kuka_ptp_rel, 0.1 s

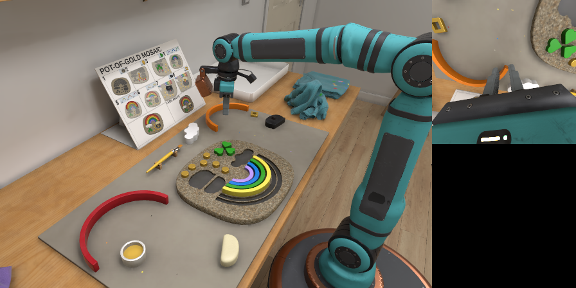R joints -9 -4 107 0 76 -36, 607 86 105, 0 0 -100, -71 70 0, 22. Camera -124 783 645, 61 -55 -57, -65 -76 2

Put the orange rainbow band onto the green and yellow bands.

PTP_REL {A1 1.00, A2 1.55, A3 -1.71, A4 0.19, A5 0.16, A6 -8.13}
